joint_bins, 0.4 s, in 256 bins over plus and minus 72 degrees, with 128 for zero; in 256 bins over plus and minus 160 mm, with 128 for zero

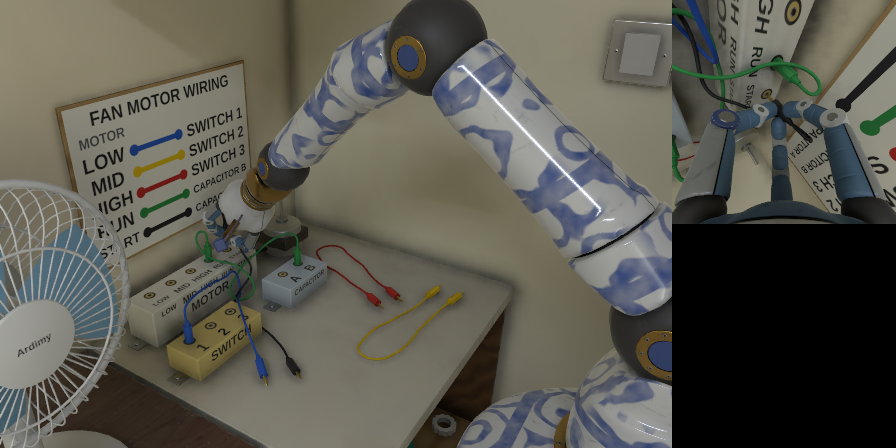R joints 3 45 -10 90 15 0 -8, 746 -140 110, 70 -21 -69, 67 -16 73, 10, tips 0 -18 146, 12 0 144, -9 -2 142. Torso joints 525. Base. Camera 74 531 586, 49 -75 -45, -83 -55 0

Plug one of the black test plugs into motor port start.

129 129 129 126 128 128 128 18 128 128 128 128 128 128 128 128 128 128 128 128 128
